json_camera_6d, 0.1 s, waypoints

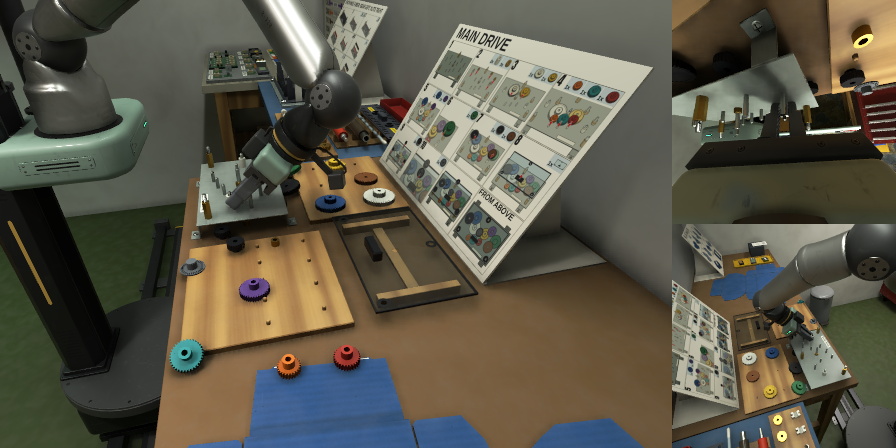R -158 -42 667, -69 57 45, -11 53 -84, 11. Base. Camera 362, -2 -85 -53
{"arm": {"position": [-0.158, -0.042, 0.667], "rotation": [0.713, 0.631, 0.304, -0.111, 0.531, -0.840], "gripper": 0.011}, "base": [0.000, 0.000, 0.000]}

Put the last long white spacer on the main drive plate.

{"arm": {"position": [-0.158, -0.041, 0.668], "rotation": [0.720, 0.627, 0.296, -0.112, 0.527, -0.843], "gripper": 0.009}, "base": [0.000, -0.001, 0.000]}
